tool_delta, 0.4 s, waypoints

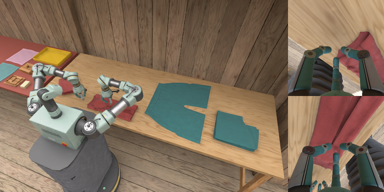R -324 1133 981, 0 100 1, -44 1 -90, 24, tips 0 -21 146, 17 10 145, -17 10 145. L -565 1146 1052, 2 100 4, 56 -5 83, 30, tips 0 23 147, 20 -11 146, -20 -11 147. Base. Camera 1226, -2 74 67, 100 3 0

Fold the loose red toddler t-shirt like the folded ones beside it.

R465523500503500526506t500498501i503501502m497502502 L522552494505497553500t500499500i499500500m500500500 B500500500
